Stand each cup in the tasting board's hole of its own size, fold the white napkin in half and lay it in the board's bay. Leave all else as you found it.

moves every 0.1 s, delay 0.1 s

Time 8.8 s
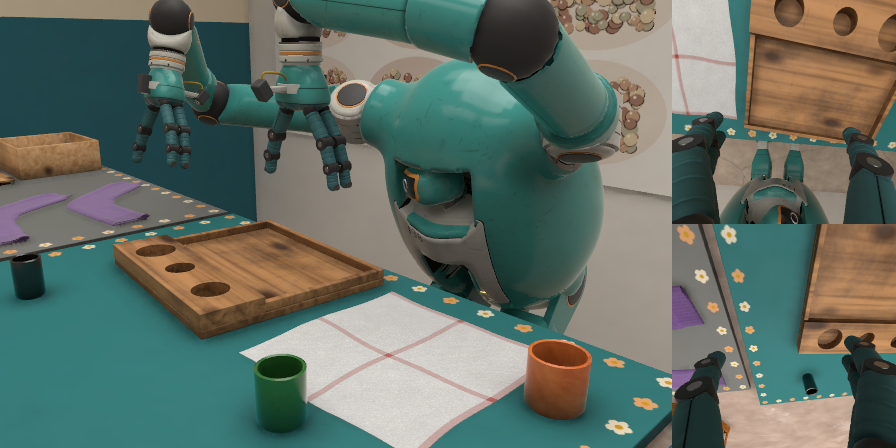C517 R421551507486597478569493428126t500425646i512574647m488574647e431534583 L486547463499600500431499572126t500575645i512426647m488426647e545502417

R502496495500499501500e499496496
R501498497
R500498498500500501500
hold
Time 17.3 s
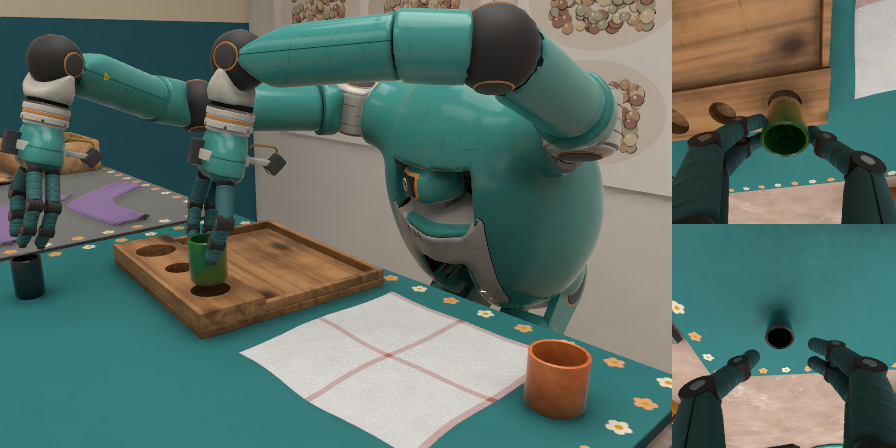C517 R390566450478595479568500427053t500464646i512534647m488534647e437531525 L456567435478597491542501409041t500531645i512473646m488475646e541507418

L501513500
L500513500
L500512500
L500511500
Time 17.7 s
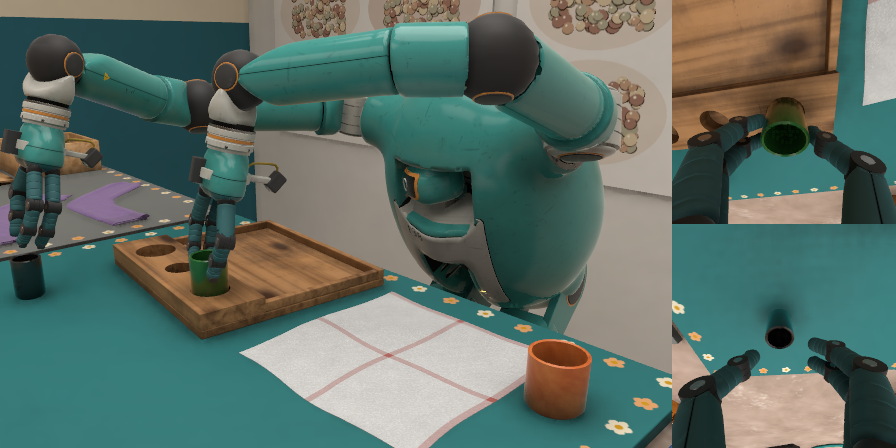C517 R390566450478595479568500427053t500464646i512534647m488534647e437531525 L456573435478597491542501409041t500531645i512473646m488475646e540509418

L500507500
L500502500
hold
hold
R499505501 Lt500493499i500506499m500505499
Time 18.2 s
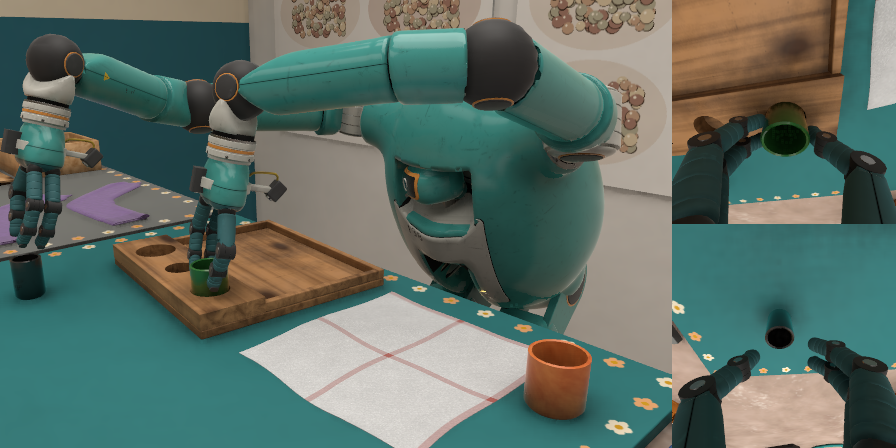C517 R390566450478595479568500427053t500464646i512534647m488534647e437531525 L456574435478597491542501409040t500531645i512473646m488475646e540510417

R497512502 L500499500t500501500i500501500m500501500
R497520502 L500498500t500502500i500498500m500498500
R498525501t500504500i500496500m500496500 L500498500t500502500i500497500m500497500
R499523500t500505500i500495500m500495500 L500495500t500503500i500496500m500496500
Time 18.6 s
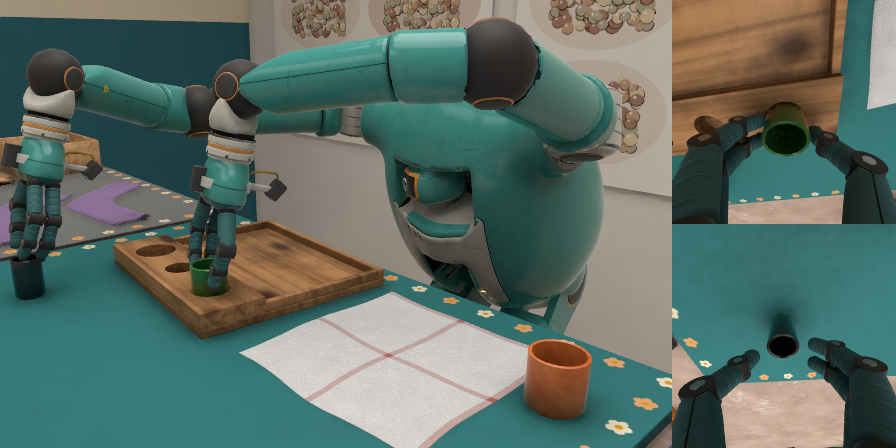C517 R389575450478595479568500427050t500466646i512533647m488533647e436535527 L456574435478597491542501409045t500534645i512470647m488472647e540510417

R499516500t500505500i500495500m500495500 L500491500i500496500m500496500
R500508500t500505500i500495500m500495500 L500482500i500496500m500496500
Rt500506500i500495500m500495500 L500474500t500499500m500495500
Rt500506500i500495500m500495500 L500469500t500499500
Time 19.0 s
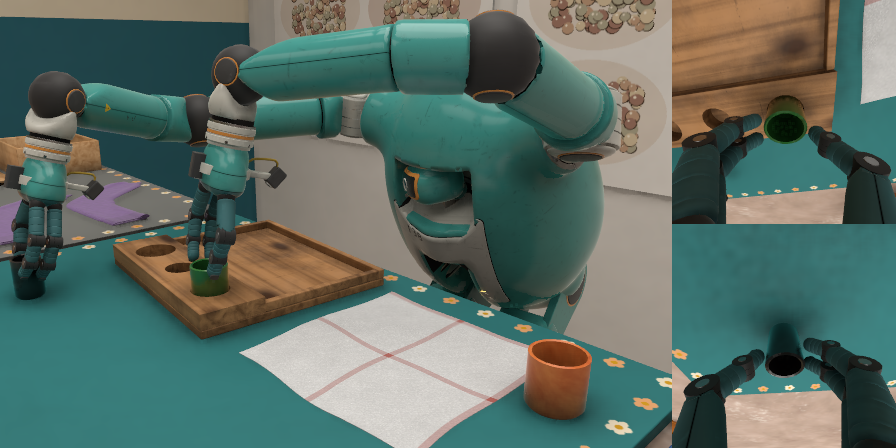C517 R389579450478595479568500427037t500472646i512527647m488527647e436538528 L456565435478597491542501409051t500536645i512467647m488468647e541507418

Rt500506500i500495500m500495500 L500470500501500499500e501484507
Rt500501500i500495500m500495500 L500479500e500488506
Rt500502500i500499500m500499500 L500488500500500500500
Rt500507498i500496499m500496499 L500496500
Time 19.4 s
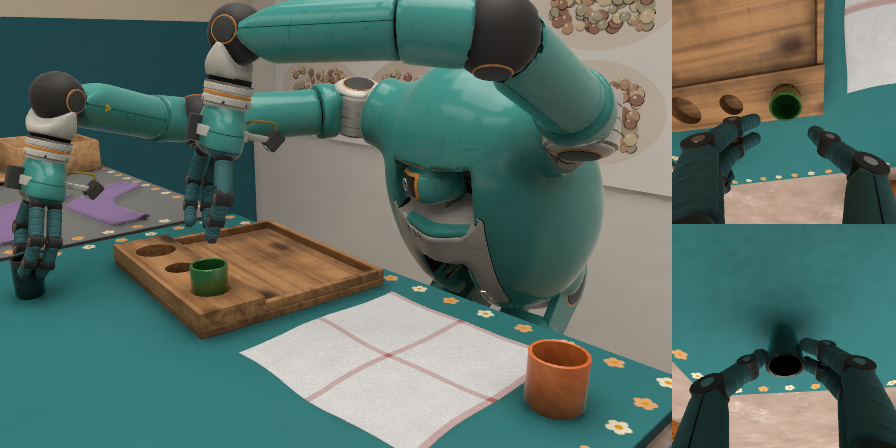C517 R389578450478595479568500427034t500473646i512525647m488524647e436538528 L456557435478597491542501409052t500535645i512466647m488466647e541502420

Rt500513496i500493498m500493498
Rt500515495i500489497m500490497
L500500500
R500498500t500514496i500488497m500488497 L501500500t500504500i500496500m500496500
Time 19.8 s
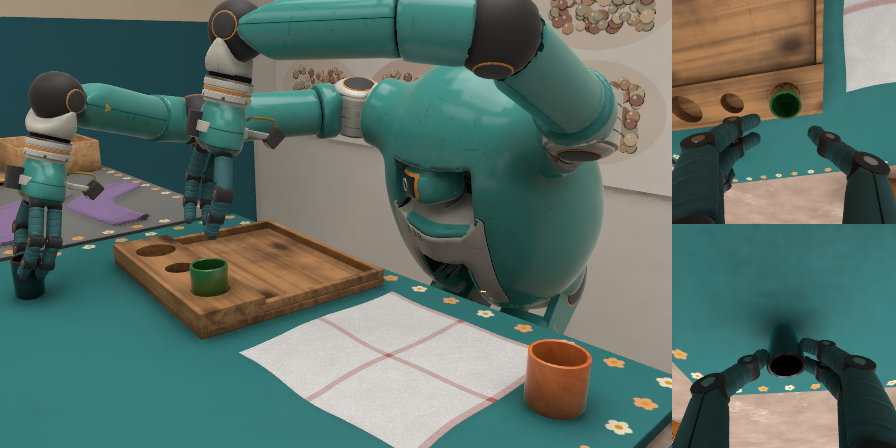C517 R389579450478595479568500427031t500476645i512525647m488524647e436538528 L456557435478597491542501409052t500535645i512466647m488466647e542502420

R500492500 L506500497500499500500t500509500i500490500m500490500
R501484500500499500500 L513501492500497500500t500509500m500491500
R507472501500498500500 L525502486500494500500
R516462501500497500500 L536503480499492500500
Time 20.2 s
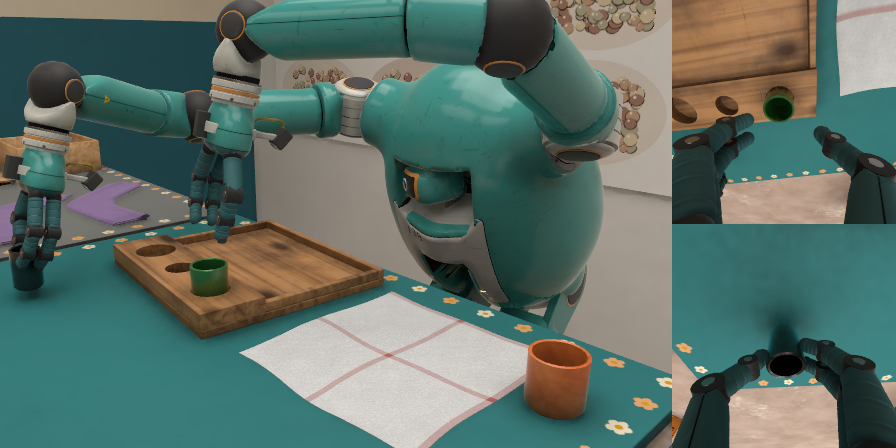C517 R390572450478595479569500428031t500476646i512524647m488524647e436535528 L462558432478597490546501411069t500544645i512457647m488457647e547501416

R531464503500497500500 L544504476499490500500
R545474505500496500500 L547504474500489500500
R552487506500496500500 L547504474500489500500
R555495505500497500500 L547504473500489500500
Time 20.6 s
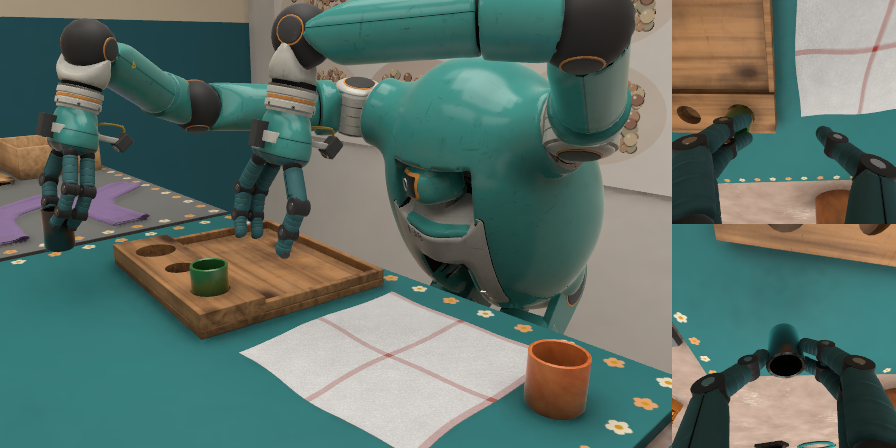C517 R407560452479595477573500431031t500476646i512524647m488524647e433532533 L482559421479597486559501419071t500544645i512457647m488457647e565500407

R556501505501497500500 L547505474500489500500
R556502505501497499500 L547505474499489500500e547499491
R553502505501497499500e500501500 L547504474499490500500
R548502504e500494501 L547503474500490500500
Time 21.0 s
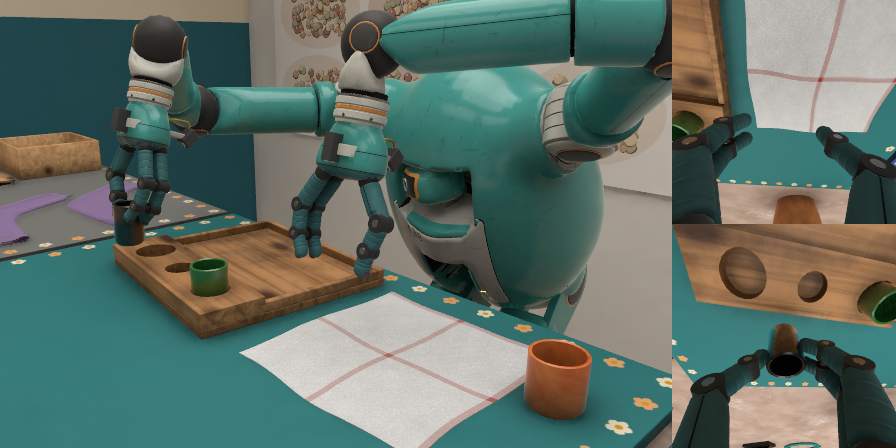C517 R431560454479595476576500435031t500476646i512524647m488524647e432534536 L502561410481596482571501430071t500544645i512457647m488457647e586500403

R536501503500498499500 L547504474500489499500
R523501502 L547505473499489499500
R511501501 L547505474499489500500
L547504474500489500500
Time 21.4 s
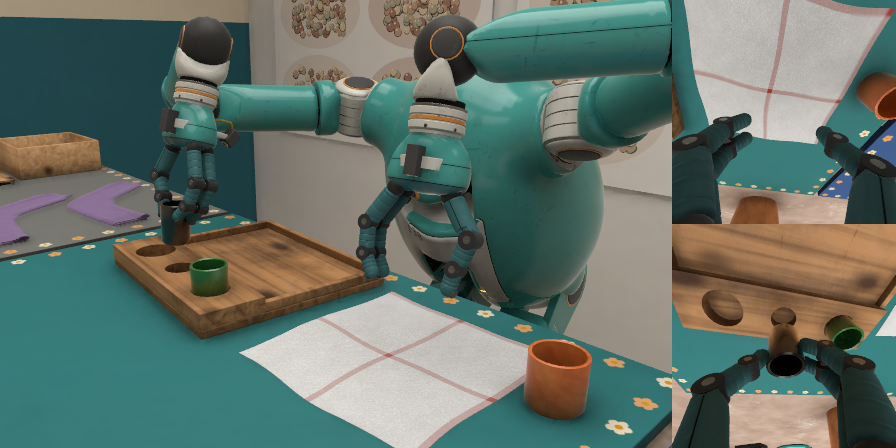C517 R442561455480595476577500436031t500476646i512524647m488524647e433533535 L523563398484596479582501442071t500544645i512457647m488457647e607505403

L547504474500489500500
L546504474499489499500
L545504475499490499500
L540503478499491500500
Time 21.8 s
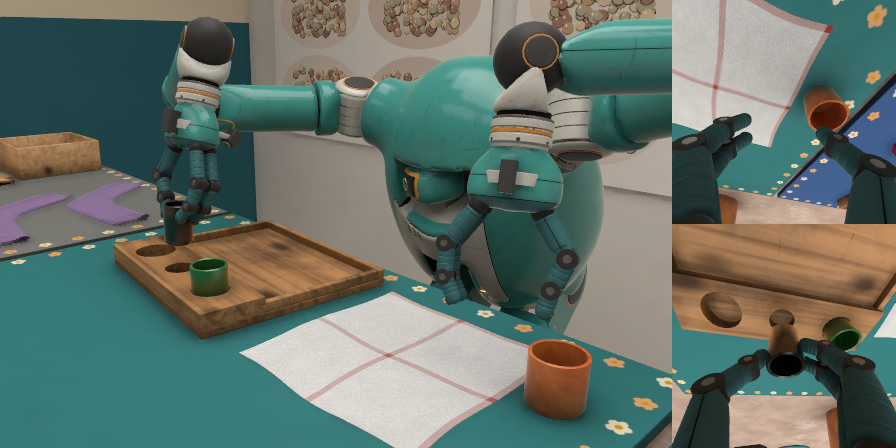C517 R442561455481595476577499436031t500476646i512524647m488524647e433533535 L543565387488596476590500456071t500544645i512457647m488457647e625510407

L529502484499493500500
L518502490500495499500
L508501495
hold
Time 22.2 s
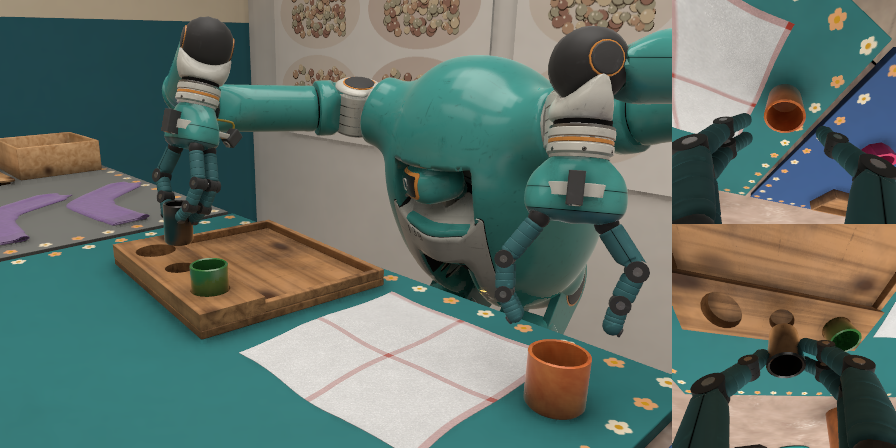C517 R442561455481595476577499436031t500476646i512524647m488524647e433533535 L552565382490596475593500463071t500544645i512457647m488457647e632512410

hold
hold
R500505500
R499511500500500499500
R498516501501500498500
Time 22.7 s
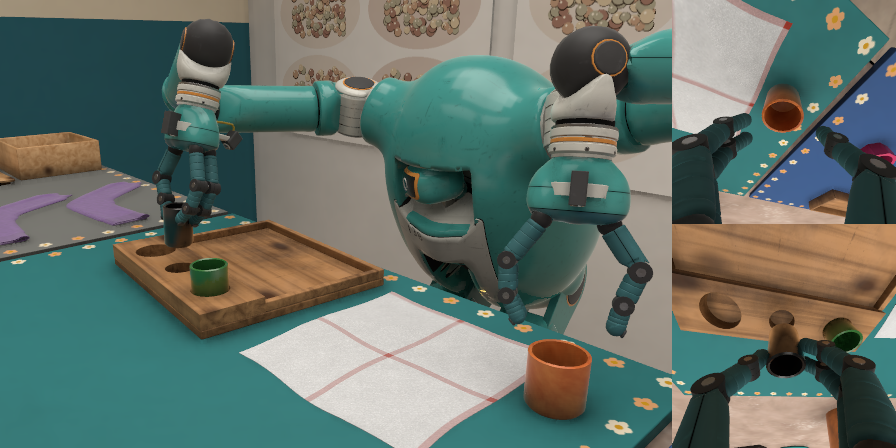C517 R442563455481595476577499436031t500476646i512524647m488524647e433534535 L552565382490596475593500463071t500544645i512457647m488457647e632512410

R498518501501500498500
R499516500
R499514500
R500513500
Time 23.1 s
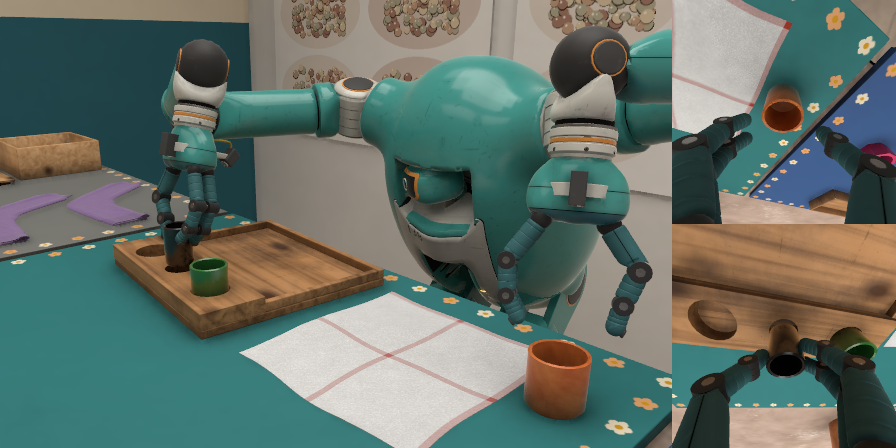C517 R441570455483596477577498436031t500476646i512524647m488524647e432538537 L552565382490596475593500463071t500544645i512457647m488457647e632512410

R500513500
R500512500
R500511500
R500507500
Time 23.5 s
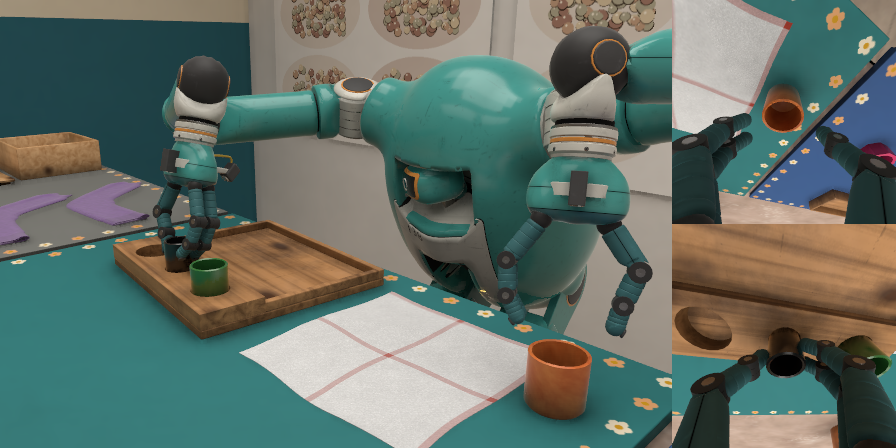C517 R441576455483596477577498436031t500476646i512524647m488524647e432541538 L552565382490596475593500463071t500544645i512457647m488457647e632512410

hold
hold
Rt500507498i500494498m500494498 L499505498
R500499499t500501500i500499500m500499500 L497511497
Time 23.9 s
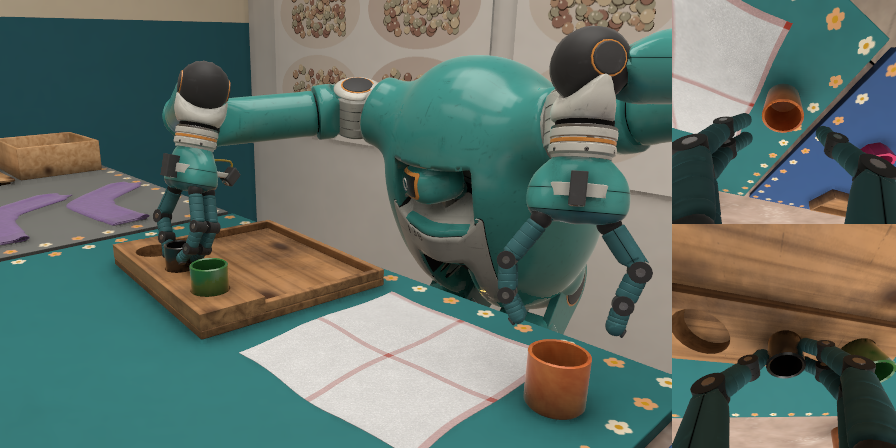C517 R441576455483596477577498436031t500476646i512524647m488524647e432541538 L552566382490596475593500463071t500544645i512457647m488457647e631512410

Rt500499500i500502500m500502500 L497519497
R500498500t500498500i500503500m500503500 L498524498t500496500i500504500m500504500
R500496500t500497500i500504500m500504500 L499522499t500495500i500505500m500505500
R500491500t500497500 L500515500t500495500i500505500
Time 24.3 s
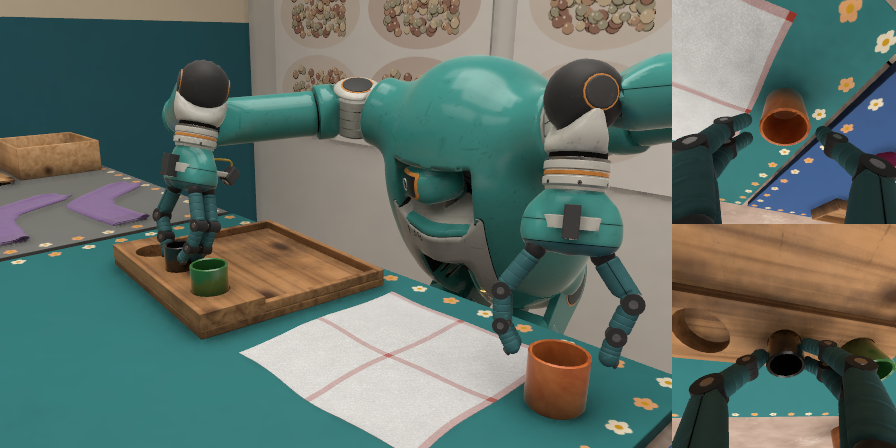C517 R441575455483596477577498436037t500473646i512527647m488527647e432540537 L551575381490596475593500463066t500542645i512459647m488459647e630513409

R501482500 L500507500t500495500i500505500m500505500
R500473501 Lt500495500i500505500m500505500
R500468500 Lt500495500i500505500m500505500
R500470500 Lt500500501i500505500m500505500
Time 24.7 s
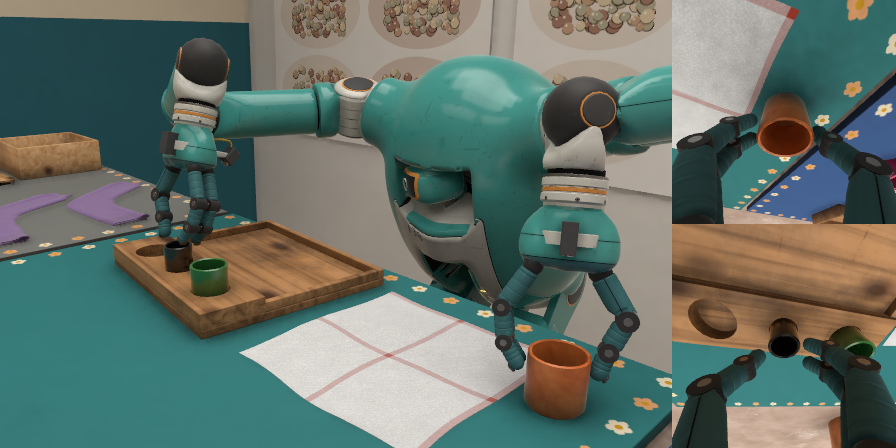C517 R441565455483596477577498436041t500471646i512529647m488529647e432535536 L551577381490596475593500463055t500537645i512464647m488465647e630513409

R500479500i500500499e501485498 Lt500501500i500505500m500505500
R500489500e500488501 Li500505500m500505500
R500495500e500492501 L500501500t500498500i500501500m500501500
Lt500492498i500503499m500503499
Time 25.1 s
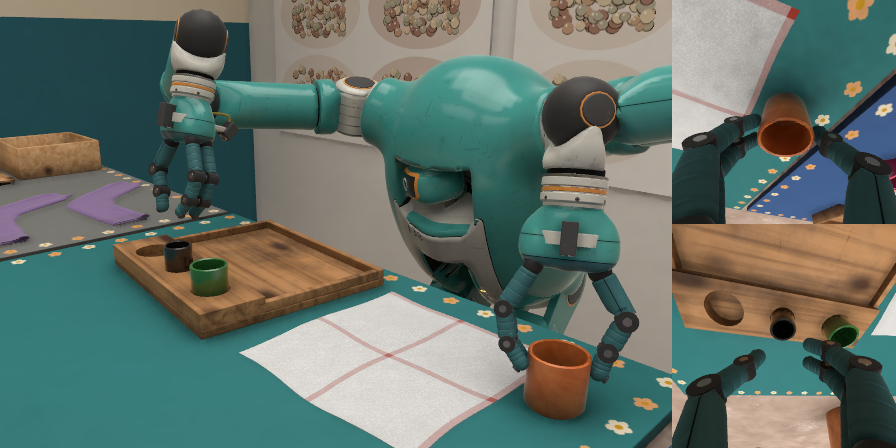C517 R442559455483596477577498436041t500471646i512529646m488529647e433530535 L550577381490596475593500463053t500538646i512468647m488468647e630513409

Lt500486498i500506499m500506499
R500501500 Lt500485497i500510498m500510498
hold
Lt500486497i500511498m500511498
R500500503500498499500t500492499i500507500m500508499 L500496500500501500500
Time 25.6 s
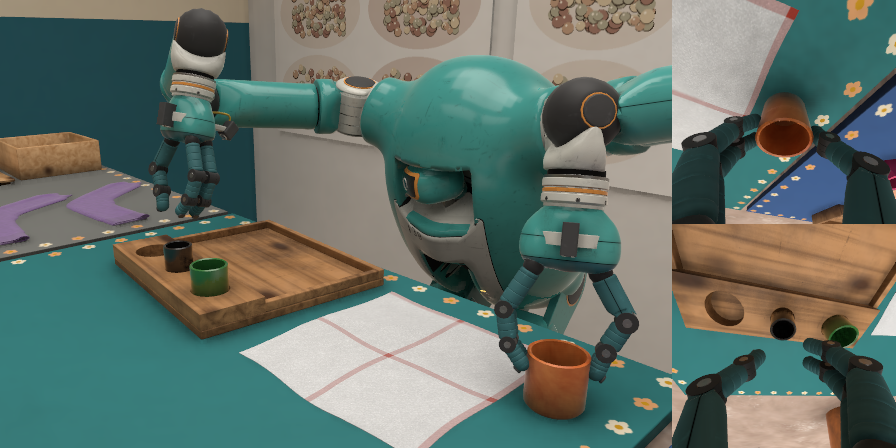C517 R442559455483596477577498436041t500471646i512529646m488529647e433530535 L551577381490596475593500463050t500535645i512468646m488468647e630513409

R500500509501494499500t500487499i500512500m500512499 L500490500500502500500
R500499520502488499500 L499478501500504500500m500511498
R500499533503481498500t500493500m500507500 L496464503500506500500
R499498543504475498500 L488458509500509500500
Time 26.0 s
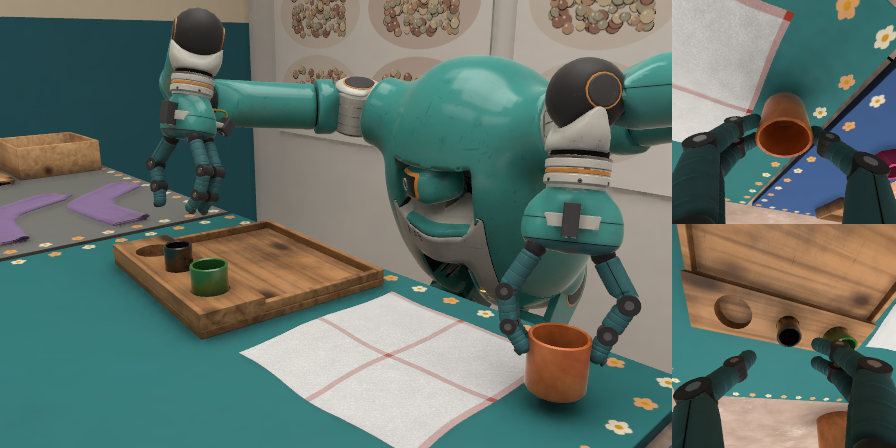C517 R442558463489597477587498450064t500459645i512540646m488540646e430531543 L550568381488596475590500457050t500535645i512468646m488468647e631512410

R499498548505471498500e494491546 L477462518500511500500
R500498549506469498500e497487546 L467472525500512500500e475486492
R500498550507469499500e500489542 L460483529500511500500
R500499550507470500500 L457492532500510500500
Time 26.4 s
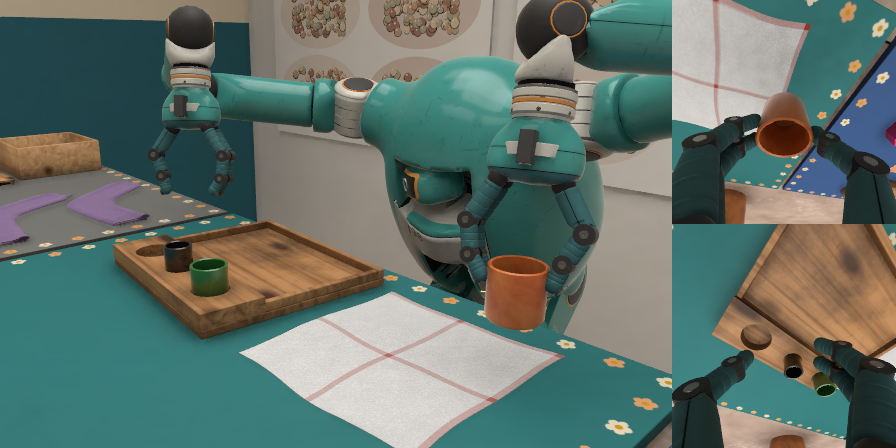C517 R442557487501599484600499498066t500458645i512540646m488541647e429527563 L534555393484596478581500441050t500535645i512468646m488468647e621507407

R500499549507470501500 L457499533500510500500
R501498548506470501500 L457500532500510500500
R501498549506470502500 L457500532500509500500
R501499548506471502500 L456500533500509501500e456487499
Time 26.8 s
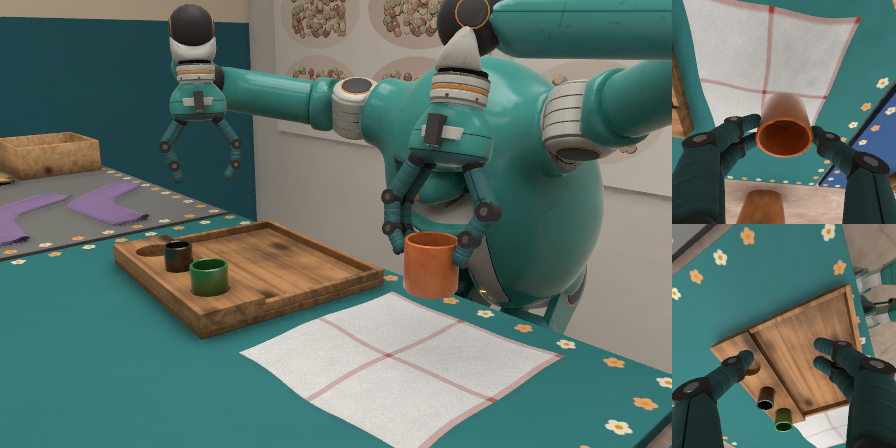C517 R442557506504600493593499536066t500458645i512540646m488541647e431524580 L518555405482596480573499432050t500535645i512468646m488468647e602502403

R501499545506472503500 L456499533500509501500
R501499537505477503500 L457499533500510501500
R500499525503484502500 L457500532501510500500
R500499513502491501500 L457500532501509500500
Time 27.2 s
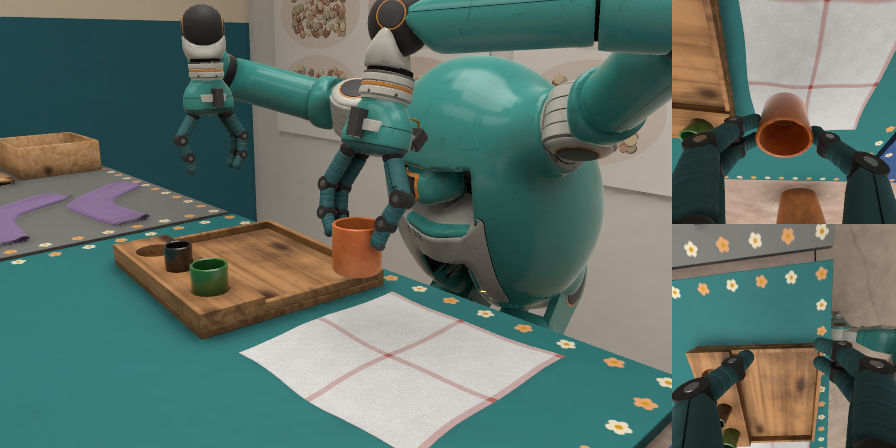C517 R442556522501600500576499565066t500458645i512540646m488541647e437519593 L499555420479596483563500422050t500535645i512468646m488468647e582498404

L456500533500509500500e453493513
L456500533500509501500e455494516
L457499532500509501500e456498517
R500500500 L457499532500510501500e456501519
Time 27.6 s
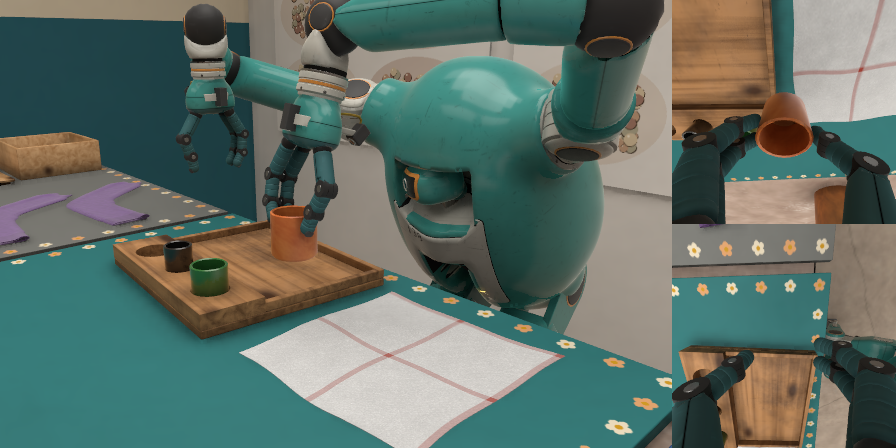C517 R442556523501600501574499567066t500458645i512540646m488541647e437519594 L478555436477596486550500413050t500535645i512468646m488468647e562496411

L457500533500510501500e458501522
L457500533500509501500
L457499533500509500500
L457500532500509500500
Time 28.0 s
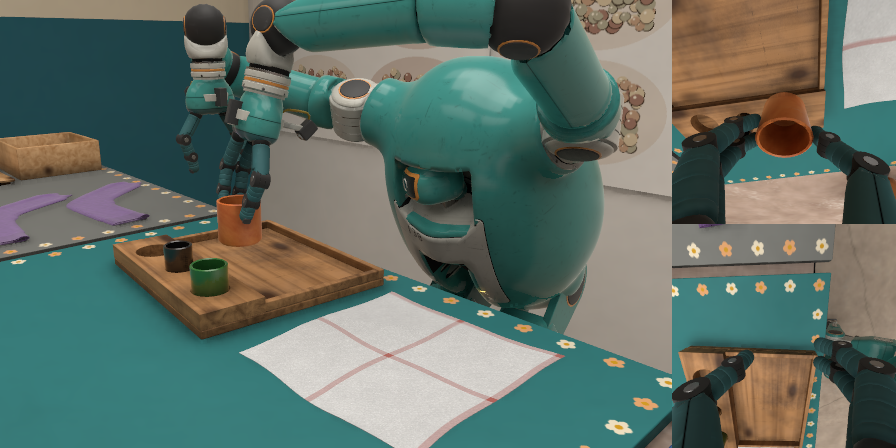C517 R442556523501600501574499567066t500458645i512540646m488541647e437519594 L461555448475596489539500408050t500535645i512468646m488468647e543497421

L456500533500510501500
L456501533500510501500
L457503533500510501500
L458506531500509501500
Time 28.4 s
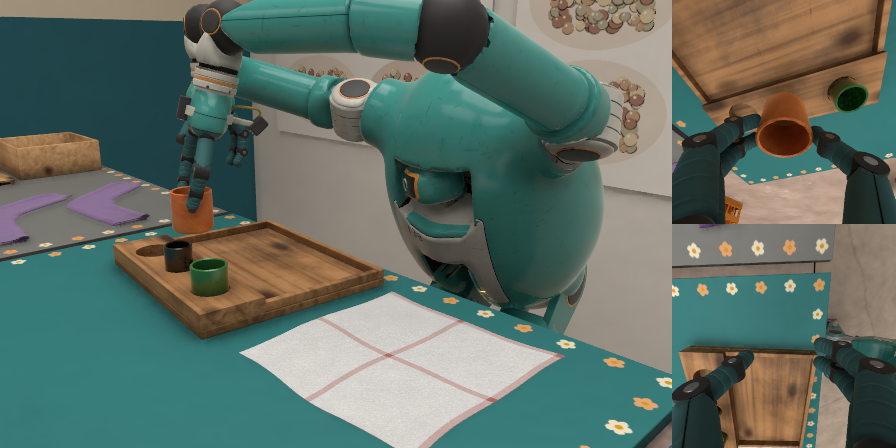C517 R442556523501600501574499567066t500458645i512540646m488541647e437519594 L442556463474596493525500403050t500535645i512468646m488468647e527502437

L461508529500508501500
L469508524500507501500
L479507516500505501500
L488504507
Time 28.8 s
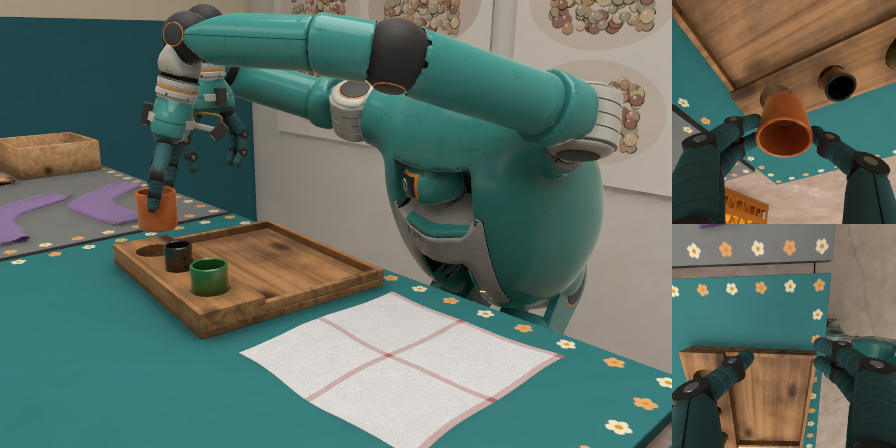C517 R442556523501600501574499567066t500458645i512540646m488541647e437519594 L429559473473596496515500401050t500535645i512468646m488468647e516509454

L495501502
hold
hold
L500500500
hold
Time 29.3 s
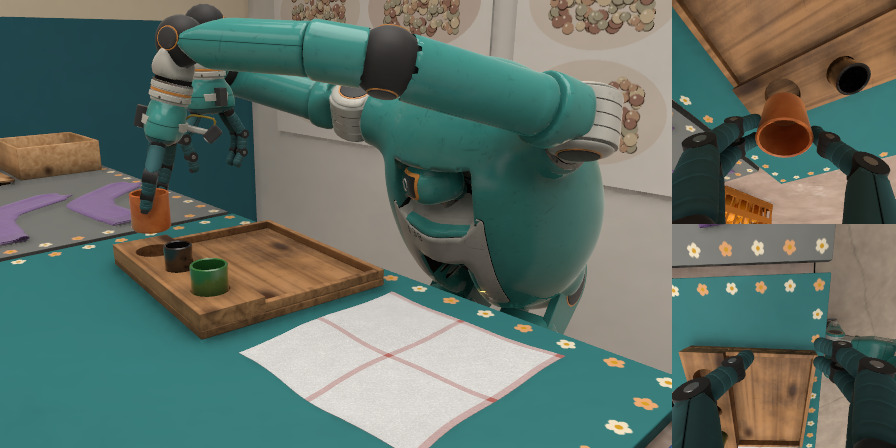C517 R442556523501600501574499567066t500458645i512540646m488541647e437519594 L428559473473596496515500401050t500535645i512468646m488468647e515510456

hold
L501505501
L501511502
L501515502499500499500
L501516502
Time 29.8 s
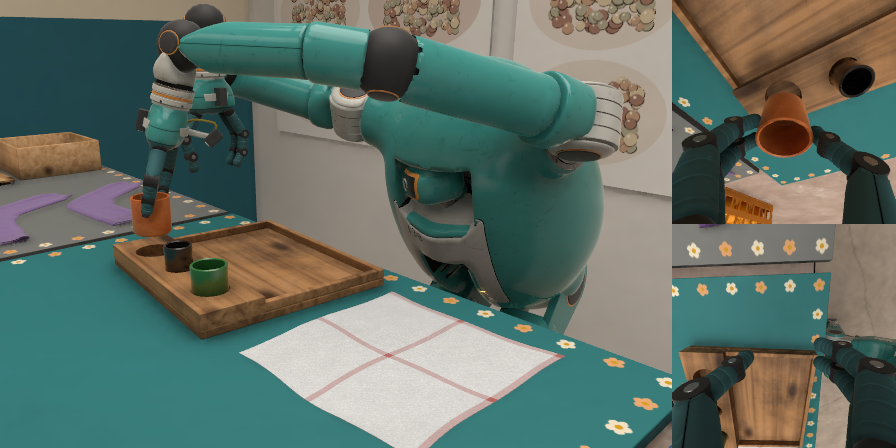C517 R442556523501600501574499567066t500458645i512540646m488541647e437519594 L428563474473596496515500401050t500535645i512468646m488468647e515512455

L500515502
L500514501
L501513500
L501513500
